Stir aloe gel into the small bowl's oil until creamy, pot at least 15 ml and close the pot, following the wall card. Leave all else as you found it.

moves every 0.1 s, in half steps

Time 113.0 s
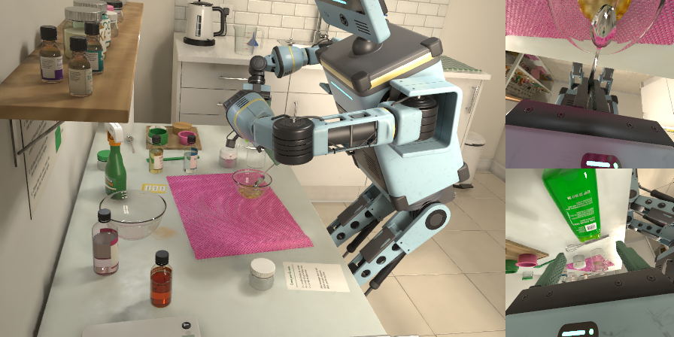C526 R512655695502576436600500503093e586594742 L529650583563578505492500600008e529602510

L461498491
L470498467
L497500454e509492466
L525500458e514492455
L541500483
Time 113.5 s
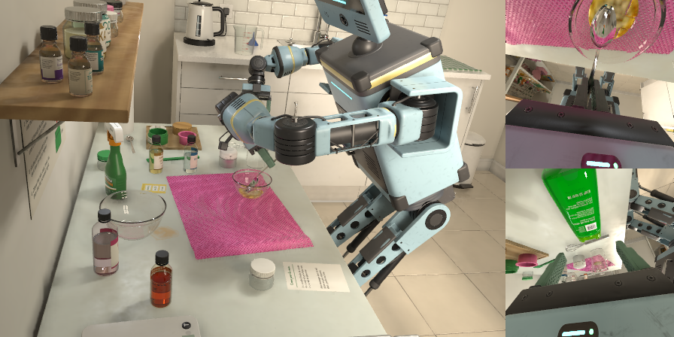C526 R512655695502576436600500503093e586594742 L525650575562578506492500600008e530600505

L546500513
L528500537
L500500545
L475500532
L463502512
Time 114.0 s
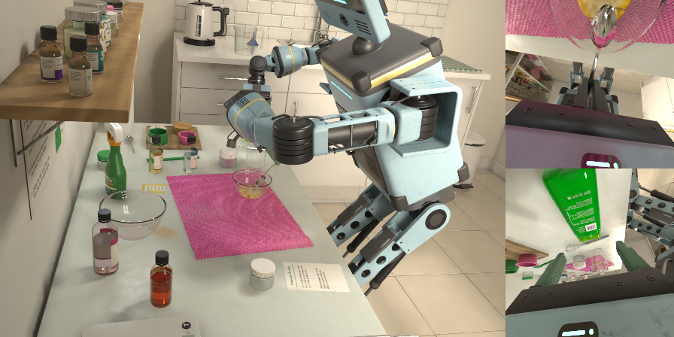C526 R512655695502576436600500503093e586594742 L529650583563578505492500600008e529602510

L466502488
L480500472
L501500471
L517500478
L523500492
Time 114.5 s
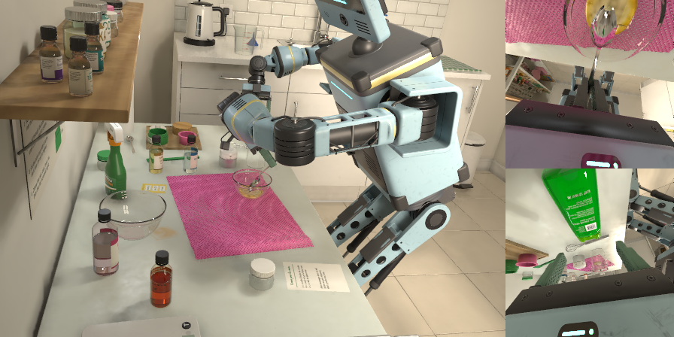C526 R512655695502576436600500503093e585594742 L526650577562578506492500600008e530602506

L523500507
L516500518e495496510
L503500524
L488498522
L474498512
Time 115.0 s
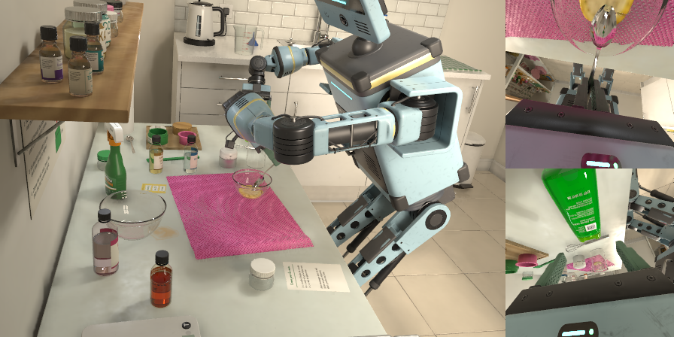C526 R512655695502576436600500503093e586594742 L528650582563578505492500600008e529601509

L471500495
L476500477
L497500466
L518498465
L537498484
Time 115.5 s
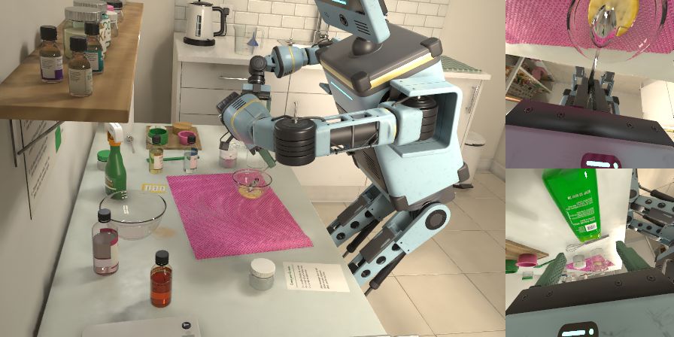C526 R512655695502576436600500503093e586594742 L526650576562578506492500600008e530601505

L543498508
L529500534
L505500549e485496540
L474500538
L456500521
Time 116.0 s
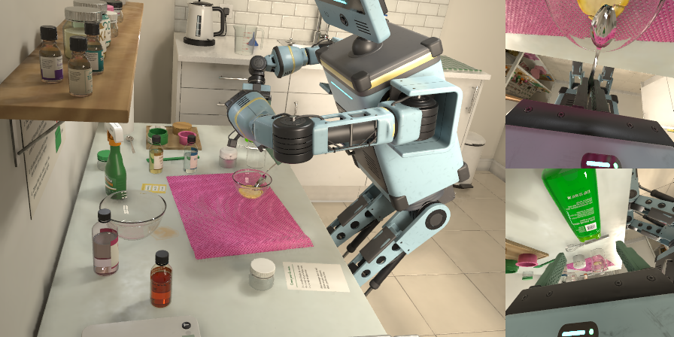C526 R512655695501576436600500503093e586594742 L529650584563578505492500600008e528601510

R500500500 L467500507500500500500
hold
hold
hold
hold
